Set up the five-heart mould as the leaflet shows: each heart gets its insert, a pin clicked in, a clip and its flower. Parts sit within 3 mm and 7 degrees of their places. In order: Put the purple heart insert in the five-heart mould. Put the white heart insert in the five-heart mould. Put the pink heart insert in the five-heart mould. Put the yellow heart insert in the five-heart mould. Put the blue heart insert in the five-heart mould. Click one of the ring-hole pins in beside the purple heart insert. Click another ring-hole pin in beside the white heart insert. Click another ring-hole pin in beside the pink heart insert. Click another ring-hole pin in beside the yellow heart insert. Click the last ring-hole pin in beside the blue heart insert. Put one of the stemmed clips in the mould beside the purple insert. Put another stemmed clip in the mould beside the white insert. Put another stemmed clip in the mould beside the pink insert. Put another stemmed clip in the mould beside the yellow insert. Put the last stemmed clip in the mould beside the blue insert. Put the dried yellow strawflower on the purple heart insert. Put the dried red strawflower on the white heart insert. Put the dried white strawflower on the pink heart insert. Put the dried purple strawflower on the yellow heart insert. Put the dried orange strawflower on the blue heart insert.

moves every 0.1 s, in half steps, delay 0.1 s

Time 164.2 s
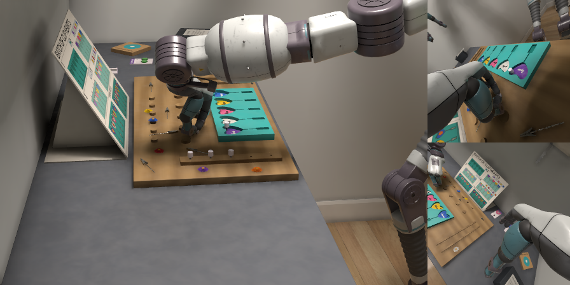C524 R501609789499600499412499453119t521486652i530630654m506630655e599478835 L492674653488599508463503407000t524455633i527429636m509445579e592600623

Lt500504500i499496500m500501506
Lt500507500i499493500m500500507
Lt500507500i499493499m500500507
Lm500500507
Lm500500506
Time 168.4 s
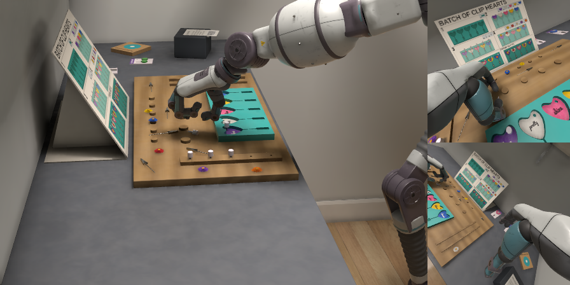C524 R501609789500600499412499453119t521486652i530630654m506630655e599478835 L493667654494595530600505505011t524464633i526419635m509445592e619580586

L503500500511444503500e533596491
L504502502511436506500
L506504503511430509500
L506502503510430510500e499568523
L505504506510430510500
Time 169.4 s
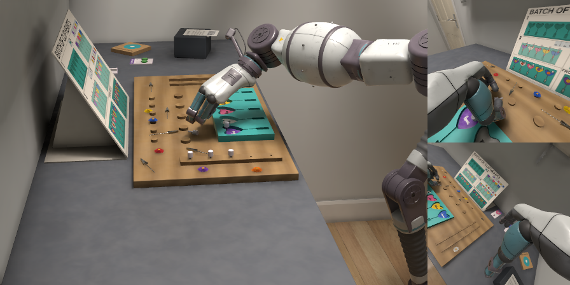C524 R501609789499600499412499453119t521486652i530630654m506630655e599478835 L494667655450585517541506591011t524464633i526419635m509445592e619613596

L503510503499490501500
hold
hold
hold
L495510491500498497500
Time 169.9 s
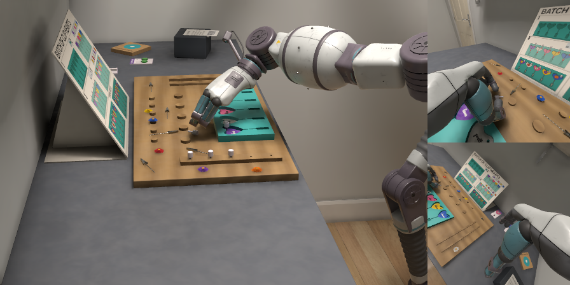C524 R501609789499600499412499453119t521486652i530630654m506630655e599478835 L494669655447584511532507595011t524464633i526419635m509445592e617616599

L492520483
L493526484
L496526487
L499522493
L500514497
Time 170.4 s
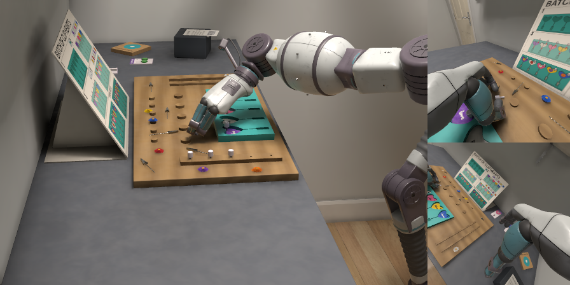C524 R501609789499600499412499453119t521486652i530630654m506630655e599478835 L493675652448585511531507595011t524464633i526419635m509445592e618619600

L500506500
hold
L499504499
Lt500501501
Lt500499501i500501500
Lt500496500i501505500
hold
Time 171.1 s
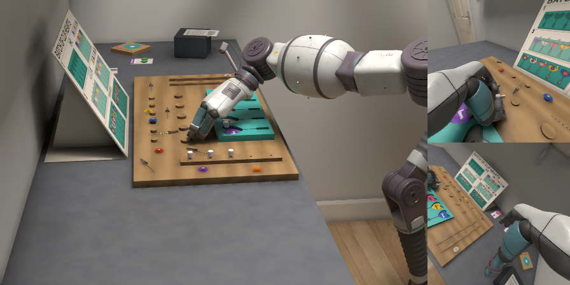C524 R501609789499600499412499453119t521486652i530630654m506630655e599478835 L493676652448585511531506595011t525464633i526420635m509445592e618619600

Li500505500
L500502497t499498500i500505500
Lt499498500i500505500
Lt499497500i500505500
Lt499496500i500505500
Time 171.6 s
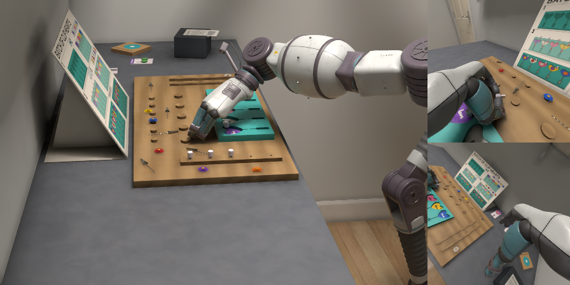C524 R501609789499600499412499453119t521486652i530630654m506630655e599478835 L493676652448585511531507595004t525460633i527428635m509445592e618619600

Lt499496500i500505500
Lt499496500i500505500
Lt499499499i500501499
Lt500497498i501502498m500500498
Lm500501496
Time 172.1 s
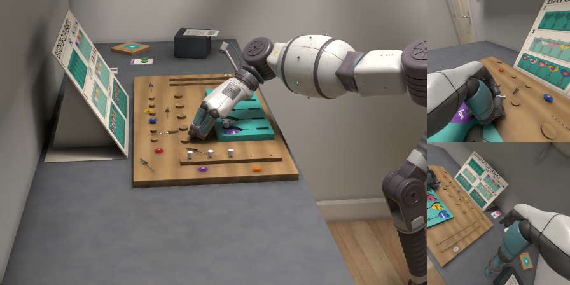C524 R501609789499600499412499453119t521486652i530630654m506630655e599478835 L493676652448585511531507595000t525458633i527432635m509445592e618619600

Lt500496499i501504499
Lt500495498i500504498m500500496
Lt500495499m500500496
Li501504498m500500496
L499500499499502499500m500500496
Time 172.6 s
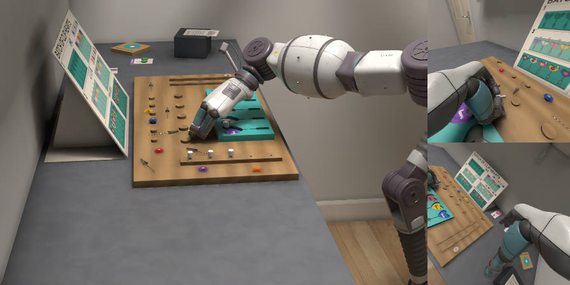C524 R501609789499600499412499453119t521486652i530630654m506630655e599478835 L493676652448585511531507595000t525458633i527432635m509446586e618619600

L503494494497508494500
L510484488495516489500t500495498m500500496
L519470476491528479500t500496498
L528462468487540471500i500504498m500499498e520432448
L535460461480550467500e521416444
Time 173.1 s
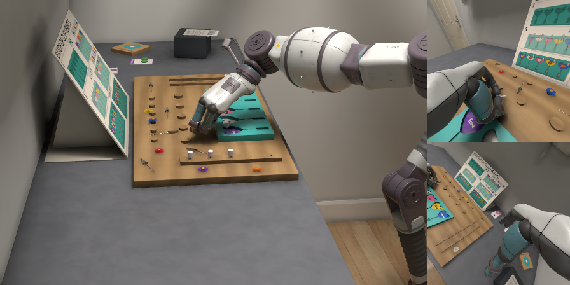C524 R501609789499600499412499453119t521486652i530630654m506630655e599478835 L498671647464592513550508586000t525457634i528432636m509445580e621609592

L538462461474556464500t500495498i500505498e521414450
L541462462468558467500m500499499e520416457
L542462463466558469500e522420462
L542464463463558475500e522424468
L543466464461558479500e525428471
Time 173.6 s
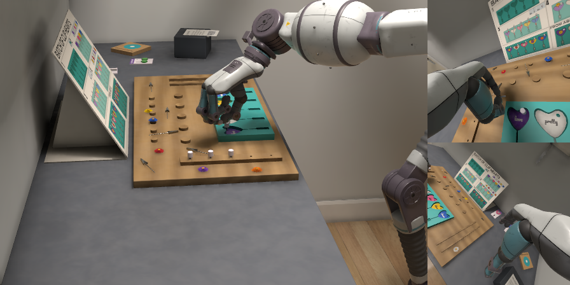C524 R501609789499600499412499453119t521486652i530630654m506630655e599478835 L510661636494600492589509545000t524457634i527432636m509444579e627587581

L546482465458558482500e529442473
L548492463456556489500e535454473
L549502465456556495500e545464469
L551504463456558500500e555472468
L553510463456556506500e566482465
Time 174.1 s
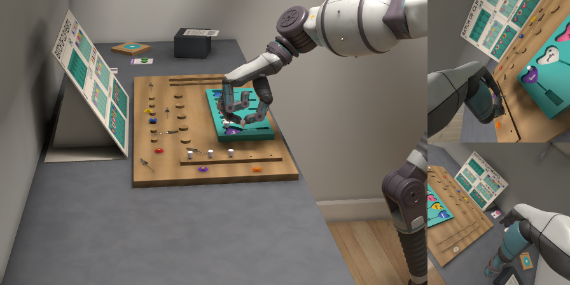C524 R501609789500600499412499453119t521486652i530630654m506630655e599478835 L523659625488588455599508488000t524457634i527432636m509444579e638576573

L553516463457554510500e572494465
L548528466464548512500e576510467
L539534471473540512500e570520472
L527534480481528509500e551522482
L517534486490518507500e533524491
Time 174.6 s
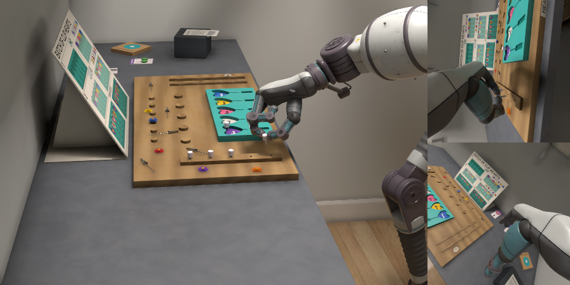C524 R501609789499600499412499453119t521486652i530630654m506630655e599478835 L534665616458569441585506448000t524457634i527432636m509444579e656578565

L506520495496508504500t501496498i501504497
L501514499t500497499i500503498m500501501
L500508500500500500500m500501503
Lm500501504
Lm500501504
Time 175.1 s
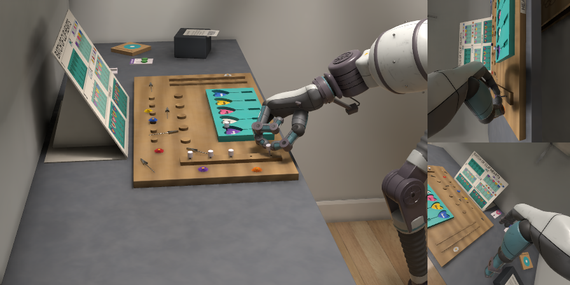C524 R501609789499600499412499453119t521486652i530630654m506630655e599478835 L534668615455567441583507444000t524457634i527432636m509445581e658581565

hold
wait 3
L500502500
L501504501
hold
L500504500
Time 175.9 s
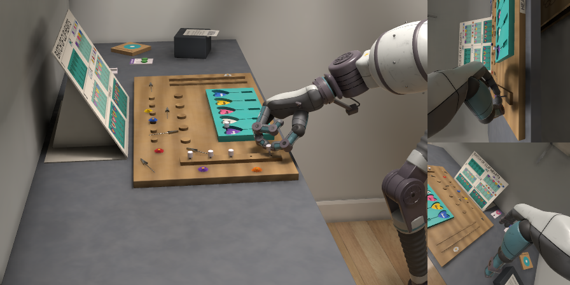C524 R501609789499600499412499453119t521486652i530630654m506630655e599478835 L535668615455567441583507444000t524457634i527432636m509446584e658581565

hold
hold
hold
L501498499t502496498i501504498
L503496500m500499498
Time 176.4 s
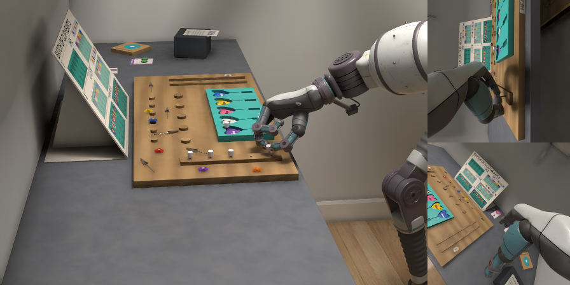C524 R501609789499600499412499453119t521486652i530630654m506630655e599478835 L535669615455567441583507444000t524457634i527432636m509446584e658581565

hold
L501500501t500498499i500503499
Lm500500501
L501502501m500500502
L500504500t501497499
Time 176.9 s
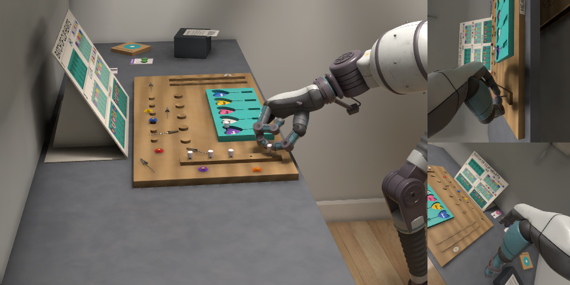C524 R501609789499600499412499453119t521486652i530630654m506630655e599478835 L535668615455567441583507444000t524458633i527432636m509445583e658581565

hold
L500502500
hold
hold
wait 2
L500502500
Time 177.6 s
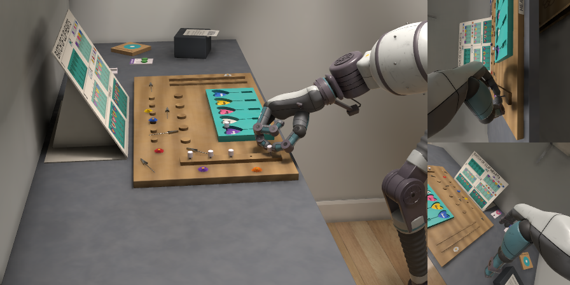C524 R501609789499600499412499453119t521486652i530630654m506630655e599478835 L535669615455567441583507444000t525458634i527432636m509445584e658582565

L501504501
L501504501
L501504501
L501504501
L501504501
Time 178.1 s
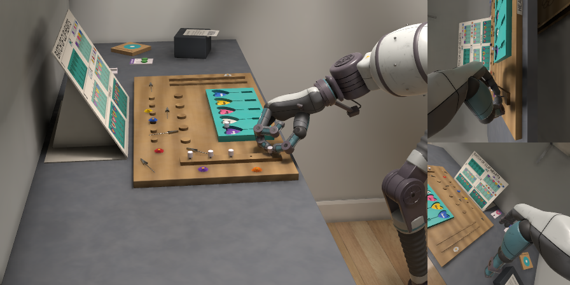C524 R501609789499600499412499453119t521486652i530630654m506630655e599478835 L535670616455567441583507444000t525458634i527432636m509445584e658582565

hold
L500502500
hold
hold
hold
Lt500499499i500501499
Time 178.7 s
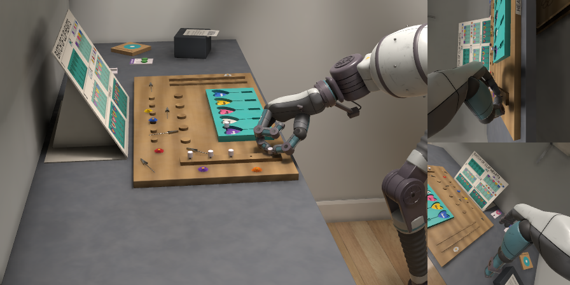C524 R501609789499600499412499453119t521486652i530630654m506630655e599478835 L535671616455567441583507444000t525458634i527432636m509445584e658583565

Lt500499500i500501500
Lt500501500i500499500
hold
Lt500502500i500498500
Lt500502500
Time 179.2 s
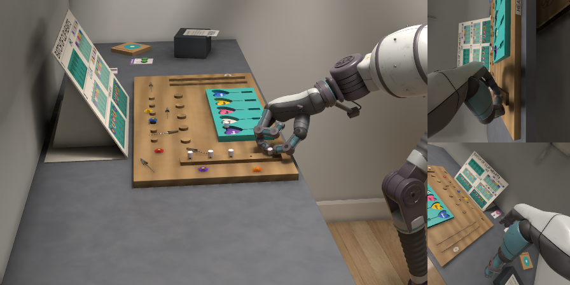C524 R501609789499600499412499453119t521486652i530630654m506630655e599478835 L535670616455567441583507444000t525458634i527431636m509445584e658583565

Lt500505500i499493500m500500503
Lt500507500i499490499m500501505
Lt500507501i499490499m500501506
Lt499503500m500500505
Lt500500499
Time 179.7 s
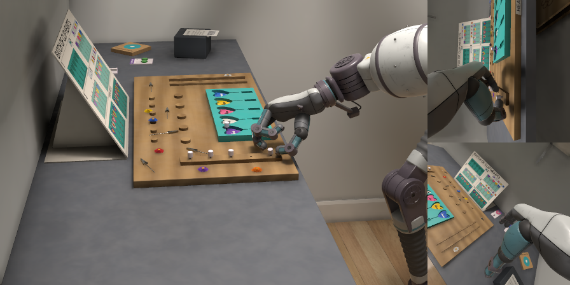C524 R501609789499600499412499453119t521486652i530630654m506630655e599478835 L535670616455567441583507444013t524467634i526419635m509446591e658583565

Lt500498499
Lm500500501
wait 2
L500494500510500493500t500501500i500501500
L499486499520502486500t500498499i500503499m500500499
L497480494532502478500t500499500i500501500m499500500e503434494
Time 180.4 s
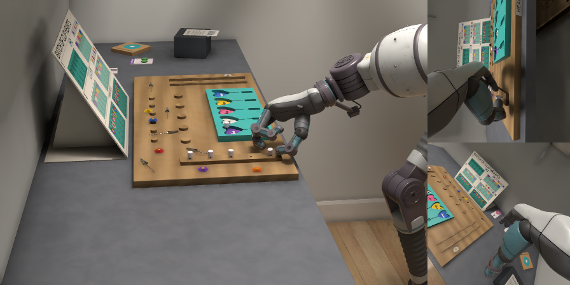C524 R501609789499600499412499453119t521486652i530630654m506630655e599478835 L535670616457571444583507445012t524465633i526419635m509446593e659579564

L496482493540504470500t500499500i500501500e492412500
L495480494543504470500t500501500m500500501e480406508
L496484496539502474500t500499500i500499500e476406512
L496488496533502477500i500499500e463402522
Re500500500 L496490498530502480500e438380542
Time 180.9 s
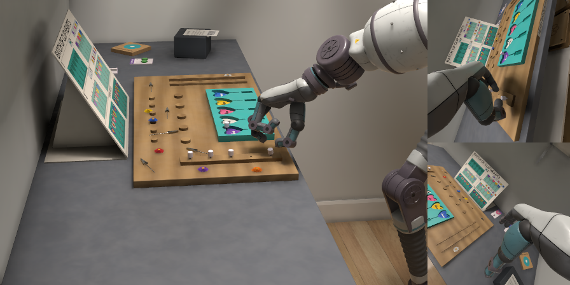C524 R501609789500600499412499453119t521486652i530630654m506630655e599478835 L536667616475593474583507444011t524464633i526420635m509446593e654556566

L496488496523500484500e431382552
L497494494512500489500i500501500e451418541
L499500496507500493500e464448532
L500504494506498495500e477474519
L497502494504498496500e494494505
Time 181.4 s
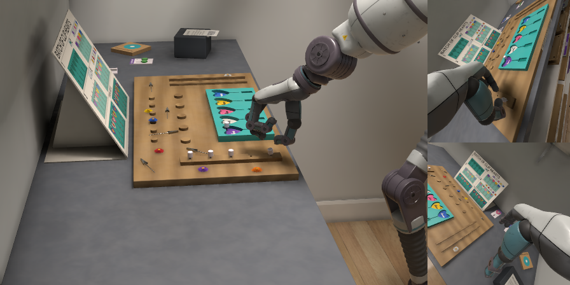C524 R501609790500600499412499453119t521486652i530630654m506630655e599478835 L535665616484598488583507444010t524463633i526420635m509446593e644539574

L499502499504500496500e502512496
L501500501504502496500e507512493
Le503506497
hold
hold
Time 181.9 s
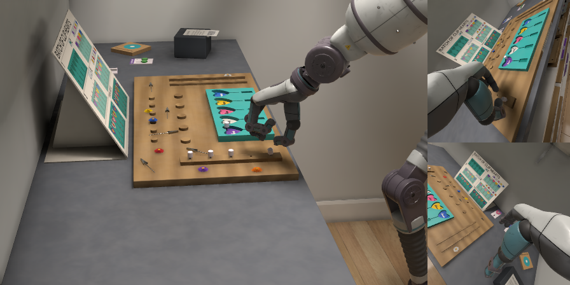C524 R501609789500600499412499453119t521486652i530630654m506630655e599478835 L535666615487599492583507445010t524463633i526421635m509446593e644540574

L500510500
L500518500
L501524499501500501500
L500524500
L500518500
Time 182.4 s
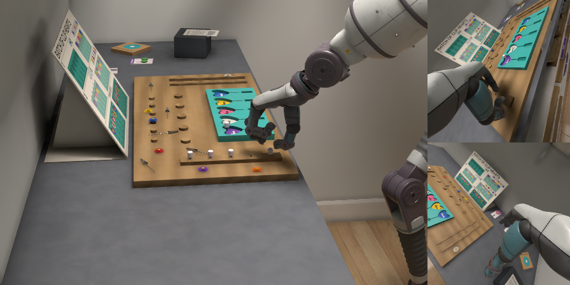C524 R501609789499600499412499453119t521486652i530630654m506630655e599478835 L535668615486599492583507445010t524463633i526421635m509446593e643541574

L500510500
L500506500
hold
hold
Li500502500
Lt500496500i501505500
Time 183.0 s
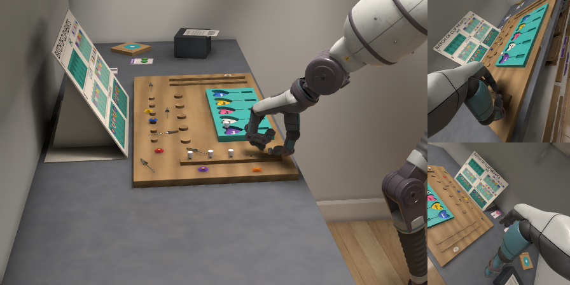C524 R501609789499600499412499453119t521486652i530630654m506630655e599478835 L535671615486599492583507445010t524463633i526421635m509446593e641543575

hold
Lt500496500i501505500
Li500505500
Lt500498500i500505500
Lt500497500i500505500
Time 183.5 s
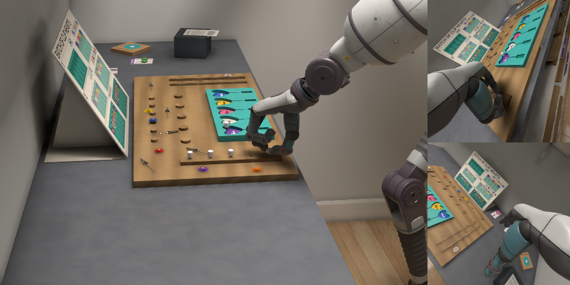C524 R501609789499600499412499453119t521486652i530630654m506630655e599478835 L535671615486599492583507445002t524459633i527427635m509446593e641543575

Lt500501500i500501500
Lt500499499i500502499m500500498
Lt501497498i501503498m500501496
hold
Lt501495498i501504498m500500496
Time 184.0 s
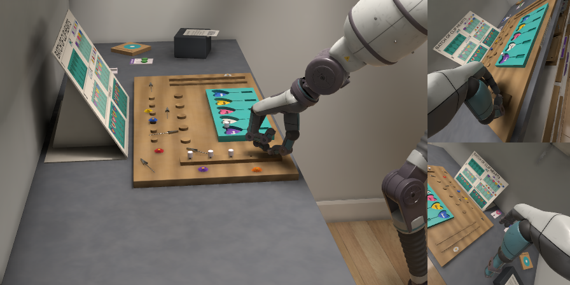C524 R501609789499600499412499453119t521486652i530630654m506630655e599478835 L535671615486599492583507445000t524458633i527430635m509446590e641543575

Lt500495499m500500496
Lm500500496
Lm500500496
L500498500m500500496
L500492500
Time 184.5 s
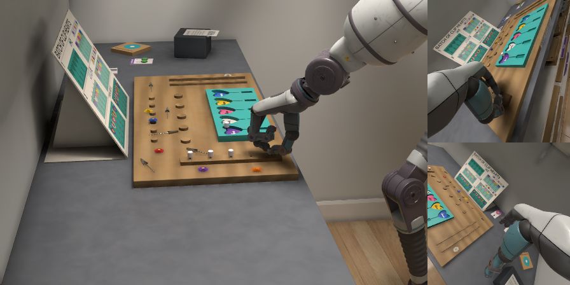C524 R501609789499600499412499453119t521486652i530630654m506630655e599478835 L535671615486599492583507445000t524457633i528431635m509446584e641543575

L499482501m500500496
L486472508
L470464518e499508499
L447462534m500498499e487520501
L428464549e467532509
